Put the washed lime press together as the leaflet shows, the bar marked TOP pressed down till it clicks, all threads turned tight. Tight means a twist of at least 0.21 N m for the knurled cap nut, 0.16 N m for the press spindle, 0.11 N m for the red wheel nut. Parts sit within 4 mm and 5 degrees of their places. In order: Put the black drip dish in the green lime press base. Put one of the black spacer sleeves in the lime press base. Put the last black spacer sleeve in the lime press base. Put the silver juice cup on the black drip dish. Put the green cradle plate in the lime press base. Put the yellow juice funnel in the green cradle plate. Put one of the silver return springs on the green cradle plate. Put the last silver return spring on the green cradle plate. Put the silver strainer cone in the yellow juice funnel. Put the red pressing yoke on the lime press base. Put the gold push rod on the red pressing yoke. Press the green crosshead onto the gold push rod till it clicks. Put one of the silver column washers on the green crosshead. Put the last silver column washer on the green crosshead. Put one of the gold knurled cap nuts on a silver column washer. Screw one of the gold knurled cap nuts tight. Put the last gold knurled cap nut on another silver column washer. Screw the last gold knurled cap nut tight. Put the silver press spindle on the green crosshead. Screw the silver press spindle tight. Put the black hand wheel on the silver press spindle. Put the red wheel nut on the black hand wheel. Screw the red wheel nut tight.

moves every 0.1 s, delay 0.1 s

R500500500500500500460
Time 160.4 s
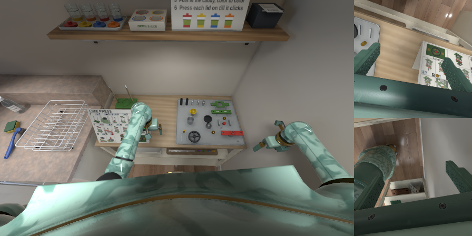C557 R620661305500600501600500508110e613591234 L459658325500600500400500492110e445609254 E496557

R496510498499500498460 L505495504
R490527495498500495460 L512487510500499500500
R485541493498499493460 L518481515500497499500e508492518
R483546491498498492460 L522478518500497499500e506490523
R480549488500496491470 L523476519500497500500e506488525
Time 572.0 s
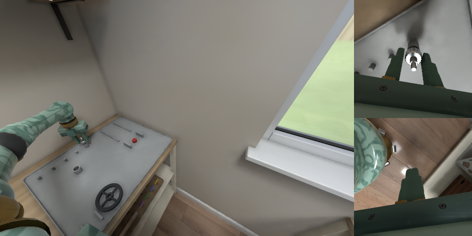C538 R576741227511598517591483537000e566618195 L363632364500600501594500535031e384563296 E520538

L500500499500500500497
L500500500500500500497
hold
L500500500500500500497
L500499500
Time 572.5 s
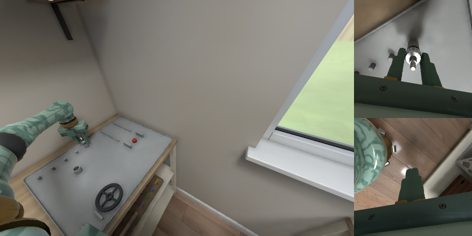C538 R576741227511598517591483537000e566618195 L363632364500600500594500535027e384563296 E520538

L500495500
L500490500
L500482500500500500497
L500476500
L500473499
L500475499
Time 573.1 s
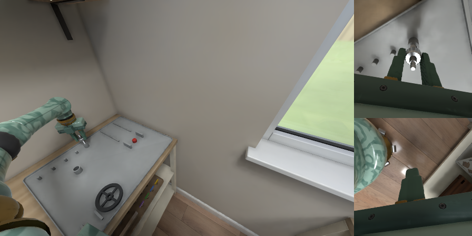C538 R576741227511598517591483537000e566618195 L363626364500600500594500535027e382560295 E520538

L500484500
hold
L500499500
hold
L500496499500499500500
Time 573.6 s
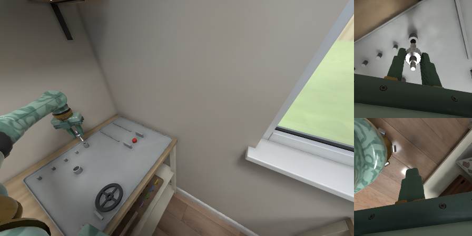C538 R576741227511598517591483537000e566618195 L363619364500600500594500535027e381557294 E520538

L500480500500490500500
L500463501500479500500
L499454502500472500500
L498455501500469501500
L497460501500467500500
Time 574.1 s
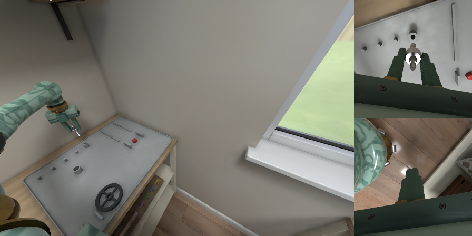C538 R576741227511598517591483537000e566618195 L362607364500600501582500557027e380553294 E520538

L496465501499467500500
L496468500499467500500
L496470499500467501500
L494472497500466501500
L492473496500466500500
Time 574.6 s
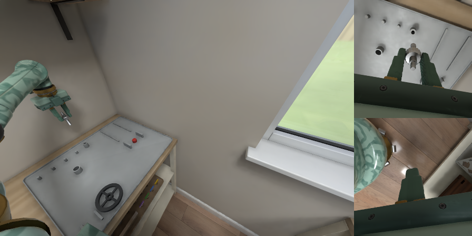C538 R576741227511598517591483537000e566618195 L360589364500600500536500593027e381547296 E520538

L492475495500467500500
L492477494500467500500
L492478493500467500500
L491479492500467500500
L491480491500467501500
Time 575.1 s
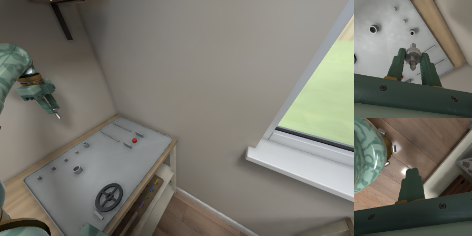C538 R576741227511598517591483537000e566618195 L356576361500600500476500597027e381542297 E520538

L490481489500467501500
L490481488500467500500
L489482488500467500500
L489485488500467500500
L489487487500466500500
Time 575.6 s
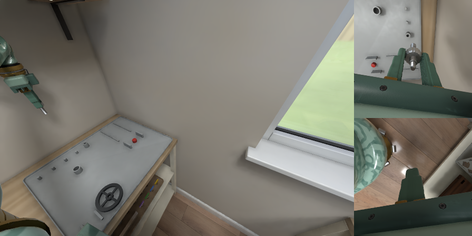C538 R576741227511598517591483537000e566618195 L351566356500600500425500567027e380538295 E520538

L490490486500466500500
L491494487500468500500
L493499490500472500500
L495503494499477500500
L498503497499486500500
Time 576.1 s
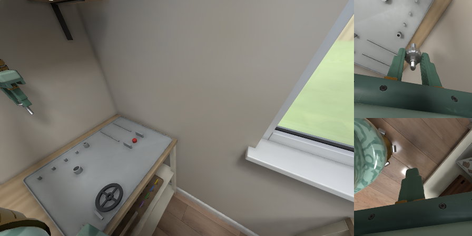C538 R576741227511598517591483537000e566618195 L346563350500600500401500515027e377536291 E520538

L500501499500495500500
hold
hold
hold
hold
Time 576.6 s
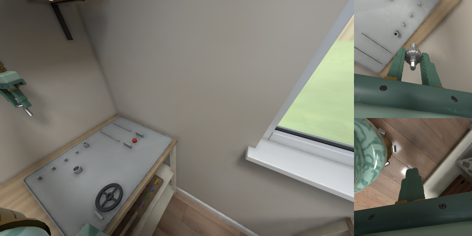C538 R576741227511598517591483537000e566618195 L345564349500600500400500502027e377536290 E520538

hold
L501499500
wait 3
B497501504
B488503517
B476505535
B464507551
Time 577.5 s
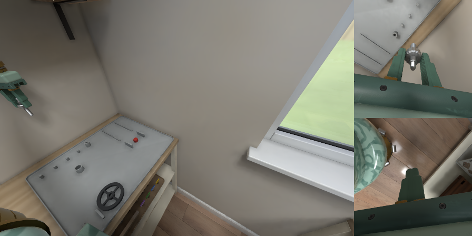C538 R576741226511598517591483537000e565618194 L345563349500600499400500503027e376536289 E520538

B457508561
B455508564
B457507561
B464506551
B476505535
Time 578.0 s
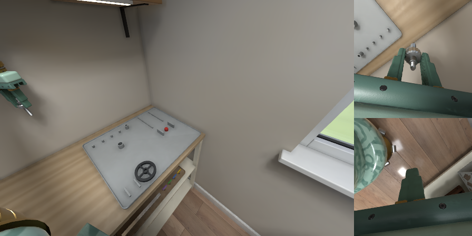C538 R577741227511598517591483537000e566618195 L346564349500600500400500502027e377536290 E520538

B488503517
B493504511
B489508519
B481514533
B474519544
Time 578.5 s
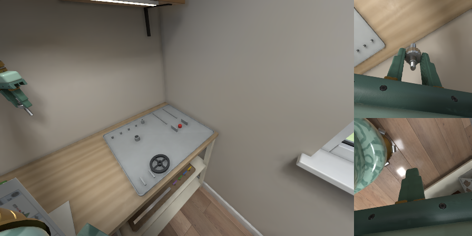C538 R575741226511598517591483537000e564618194 L345563349500600499400500503027e375536289 E520538

B469521551
B467522555
B469522554
B472520549
B477516540
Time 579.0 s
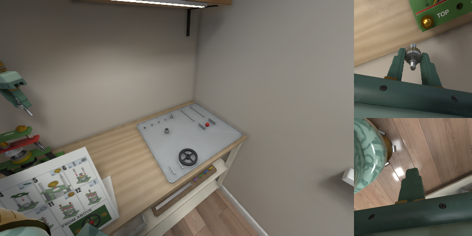C538 R576741227511598517591483537000e566618195 L345563349500600500400500503027e377536290 E520538

B484511527
B492506513
hold
hold
hold
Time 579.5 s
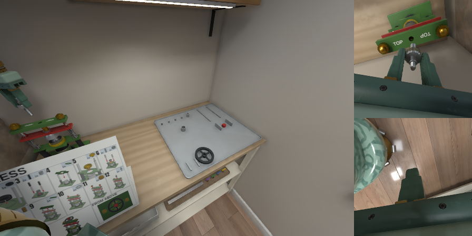C538 R576741227511598517591483537000e566618195 L346564349500600500400500503027e377536290 E520538

hold
hold
hold
L502504502
L503509503
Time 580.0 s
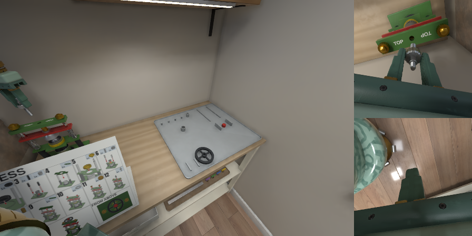C538 R576741227511598517591483537000e566618195 L346564349500600500400500503027e377536290 E520538

L502507502
L501502500
hold
hold
hold
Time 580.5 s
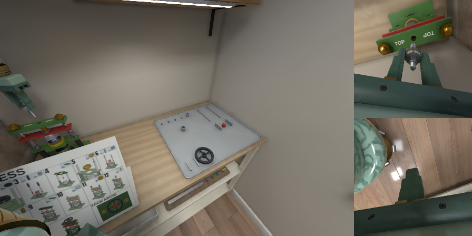C538 R576741227511598517591483537000e566618195 L346566350500600500400500503027e376537290 E520538

hold
L500499499
L499499498
hold
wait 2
L500505499
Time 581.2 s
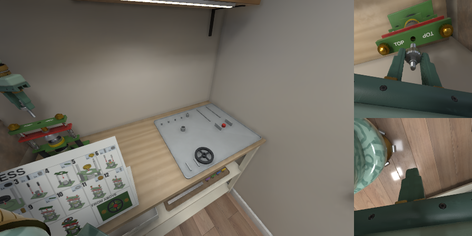C538 R576741227511598517591483537000e566618195 L346566350500600500400500503027e376537289 E520538

L500510497
L500512497501501499500
L501510497
L500508498500500499500
L501506499
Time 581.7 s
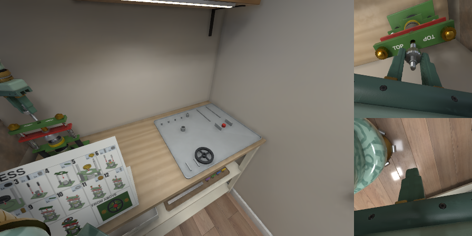C538 R576741227511598517591483537000e566618195 L346571349501600501400501503027e374539286 E520538

L500505500
L500503499
L500502499
L500501499
hold
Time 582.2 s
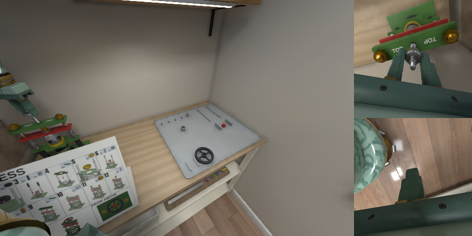C538 R576741227511598517591483537000e566618195 L346573349501600501400501503027e373539285 E520538

hold
L500501499500511500500
L501501499500532500500
L501501499500548499500
L501500499499554499500
L501500499499555500500
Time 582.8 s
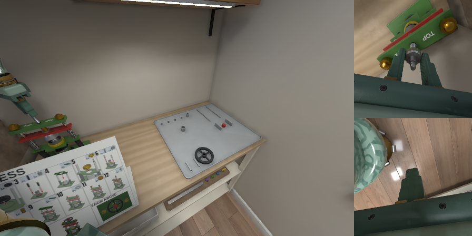C538 R576741227511598517591483537000e566618195 L346573349501600501409501541027e373539285 E520538

L501500499500554500500
L501500499500553499500
L501500498499554499500
L501500498499554500500
L501500498500554500500
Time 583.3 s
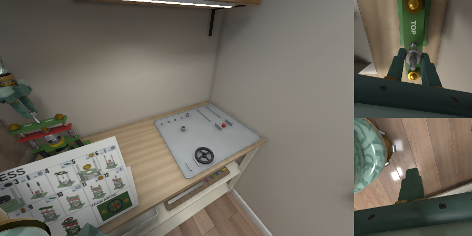C538 R576741227511598517591483537000e566618195 L346574348501600499483501598027e374540286 E520538

L500500498500554499500
L500500498499554499500
L500500498499554500500
L500500498500554500500
L500501498500554500500
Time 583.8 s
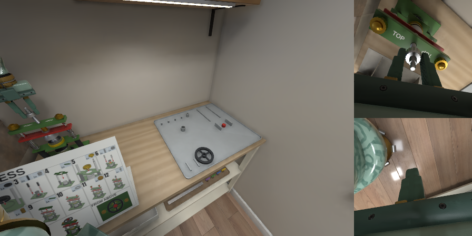C538 R576741227511598517591483537000e566618195 L346574348500600499572501570027e373540285 E520538

L500500498499554500500
L500500499499554500500
L500500499499554500500
L500500499500542500500
L500500499500521500500
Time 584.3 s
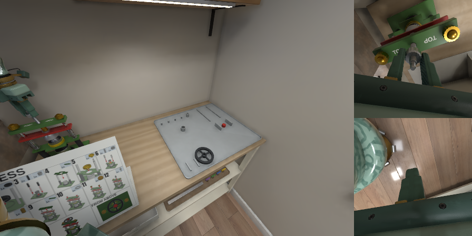C538 R576741227511598517591483537000e566618195 L346574348499600500598501480027e373540284 E520538

L500500499499506500500
hold
hold
hold
L500499500501477499509
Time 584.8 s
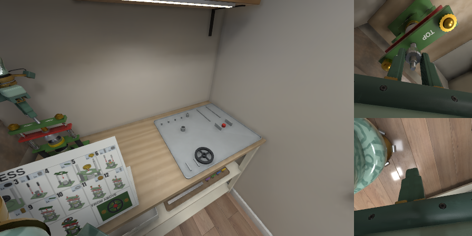C538 R576741227511598517591483537000e566618195 L346574348499600500592501461027e373540284 E520538

L500499500501453499500
L500499500501441499500
L500499500501439500500
L500499499500438501500
L500499499500438501500
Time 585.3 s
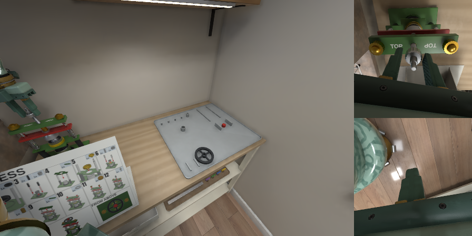C538 R576741227511598517591483537000e566618195 L346574348500600501593500535036e373540284 E520538

L500500500500438500500
L500500500500438500500
L500500500500438500500
L500499500500438501500
L500499499500438501500
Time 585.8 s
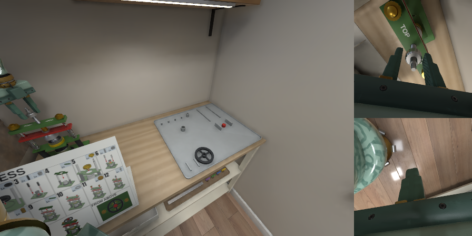C538 R576741227511598517591483537000e566618195 L346574348500600500509500600036e373540285 E520538

L501499499500439501500
L501499499500438500500
L500500500501438500500
L500500500500438500500
L500500500500439500500
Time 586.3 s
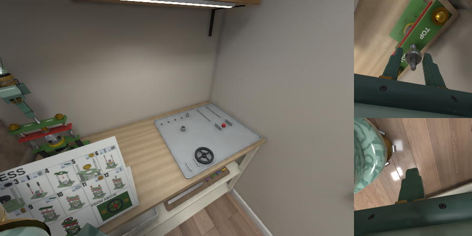C538 R576741227511598517591483537000e566618195 L346574348500600500414500551036e373540285 E520538

L501499500500439500500
L500499499500438501500
L500500499500438501500
L500500500500438500500
L500499500501438500500
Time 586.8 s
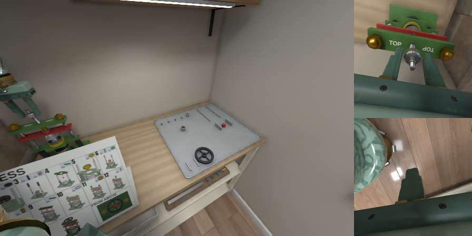C538 R576741227511598517591483537000e566618195 L346574348500600499416499445036e373540285 E520538

L500499500500438500500
L500499499500438500500
L501500500500446500482
L500500500500488501500
L500500499500534500500
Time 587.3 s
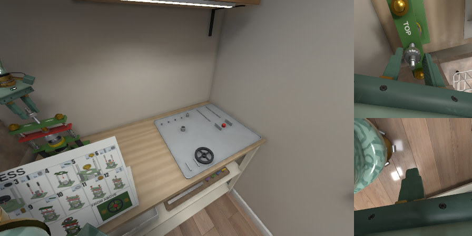C538 R576741227511598517591483537000e566618195 L346574348501600500509500400027e374540285 E520538

L500500499500558500500
L500500499500563500500
L500500498500563500500
L500500498499562499500
L500500498499562499500
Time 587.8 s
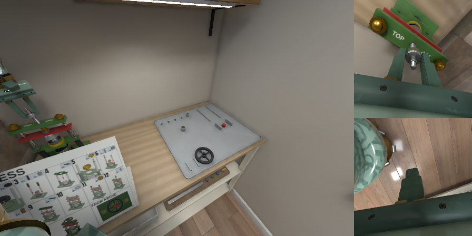C538 R576741227511598517591483537000e566618195 L346574348500600500430500429027e373540285 E520538

L500500498500563500500
L500500498500563500500
L500501498499562500500
L500501498499562500500
L499501498499562500500
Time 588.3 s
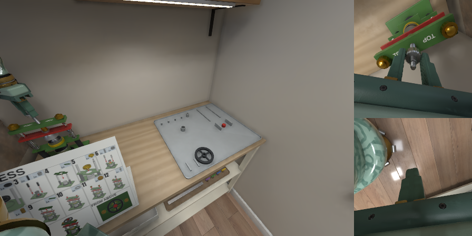C538 R576741227511598517591483537000e566618195 L346574348499600500405499533027e373541285 E520538

L499501498499563500500
L499501498499563500500e499498499
Re500500500 L499501498499562500500
L499501498499562500500
L499501498499563500500
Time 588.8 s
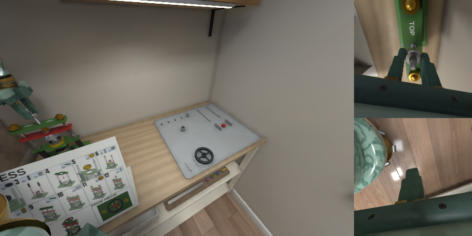C538 R576741227511598517591483537000e565618196 L346574349499600501488499599027e373541284 E520538

L499501499499563500500
L499501499499562500500e499499500
L499501499499562500500
L499501499499562500500
L499501499499562501500
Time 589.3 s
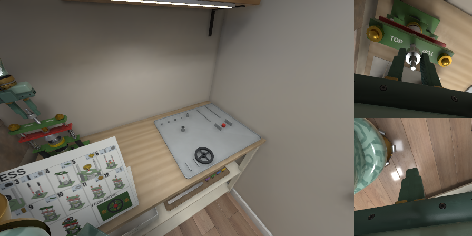C538 R576741227511598517591483537000e565618196 L346575349500600501585499553027e373541284 E520538

L500501499500563500500
L500501499500558500500
L500501499500537500500
L500501499500515500500
hold
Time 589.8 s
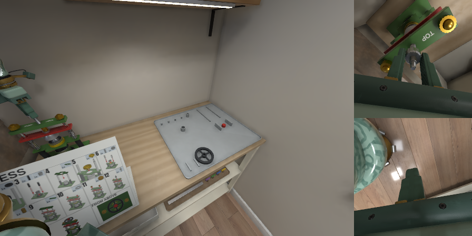C538 R576741227511598517591483537000e566618196 L346575348500600501591500459027e373541284 E520538

hold
L500500499500500500500
hold
hold
hold
L500499499500500500500
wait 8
L500500499500474500510
L500500499500449500509
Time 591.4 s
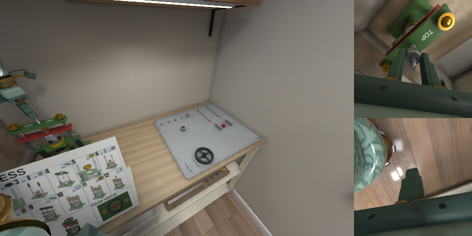C538 R576741227511598517591483537000e566618196 L346575348500600501590500456027e373541284 E520538

L500500499500438500500
L500500500500438500500
L500500500500437501500
L501500500500437501500
L500499500500438500500
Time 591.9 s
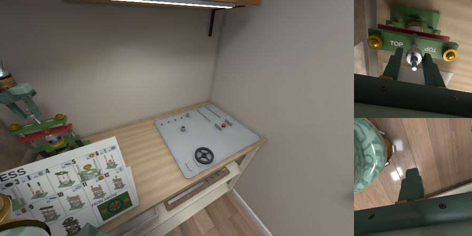C538 R576741227511598517591483537000e566618196 L346575348500600501584500554036e373541284 E520538

L500499500500438500500
L500500500500438500500
L501500500500438501500
L500499499500438501500
L500499499500438500500
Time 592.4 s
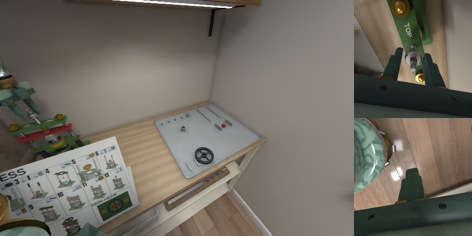C538 R576741227511598517591483537000e566618196 L346575348499600500488500599036e373541284 E520538

L500500499500438500500
L500500500500438500500
L500500500500438500500
L501499500500437500500
L501499499500437501500
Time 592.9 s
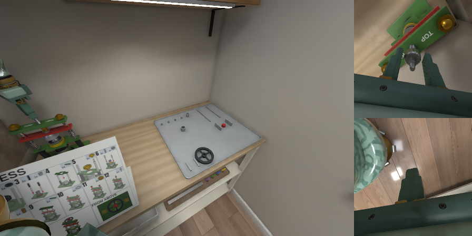C538 R576741227511598517591483537000e566618196 L346575348500600499405500532036e373541285 E520538

L500499499500438501500
L500500500500438500500
L500500500500438500500
L500500500500438501500
L500499499501438501500
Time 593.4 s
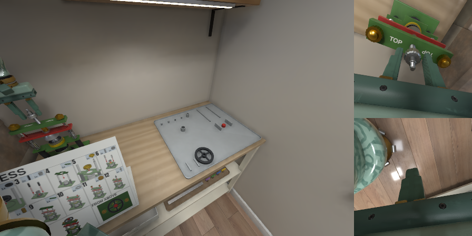C538 R576741227511598517591483537000e566618196 L346575348501600499430500428036e374541285 E520538

L500499499501438500500
L500499500500446500483
L501500501500488500500
L500500499500533500500
L500501499500557500500
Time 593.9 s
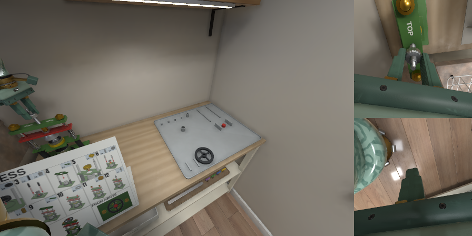C538 R576741227511598517591483537000e566618196 L346575348501600500507500400027e373540285 E520538

L500501499500563500500
L500501498499564499500
L500501498499564499500
L500501498499563500500
L500501498499564500500
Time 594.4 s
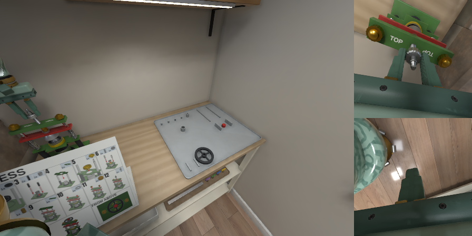C538 R576741227511598517591483537000e566618196 L346575348500600500416500445027e373541285 E520538

L500501498499564500500
L500501498499564500500
L500501498499563499500
L499501498499563500500
L499501498499564500500
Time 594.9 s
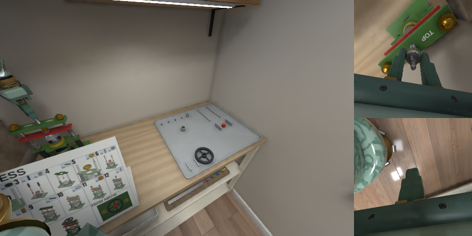C538 R576741227511598517591483537000e566618196 L346575349500600500415500552027e373541285 E520538

L499501498499564500500
L499501498499563500500
L499501498499563500500e498498498
L499501498499563500500
L499501499499563500500
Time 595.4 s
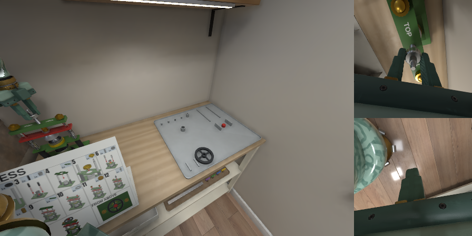C538 R576742227511598517591483537000e565619196 L346576349499600501510499599027e373541284 E520538

L499501499499563500500
L499501499499563500500
L499501499499563500500
L499501499500563500500
L500501499500562500500
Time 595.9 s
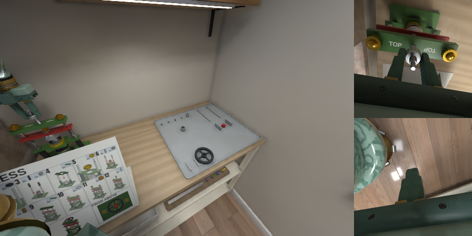C538 R576742227511598517591483537000e565619197 L346576349500600501594500533027e373542284 E520538

L500501499500558500500
L500501499499537500500
L500501499499515500500
hold
hold
